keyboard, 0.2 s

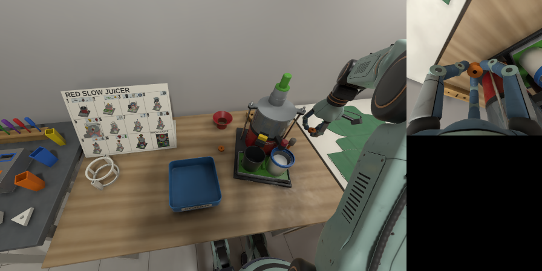R 461 506 439, 0 100 0, -97 0 -26, 23, tips 0 -19 146, 18 10 146, -17 9 145. Base. Head -8 51. Camera 644, 0 78 63, 100 0 0

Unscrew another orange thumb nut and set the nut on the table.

> d6 f45 e3 x14
